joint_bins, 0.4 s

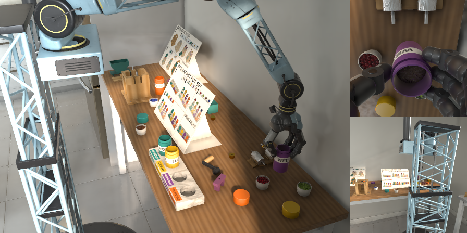R joints 18 73 0 74 1 33 -21, 806 -241 132, 1 0 -100, 100 4 1, 52, tips 0 -35 175, 30 27 176, 0 40 179, -30 28 177. Torso joints 875. Base. Camera 157 -1294 969, 18 85 -50, 97 -23 -3

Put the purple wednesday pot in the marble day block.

133 99 129 193 127 91 124 62 128 129 128 128 128 128 128 128 128 128 127 127 128 128 128 128
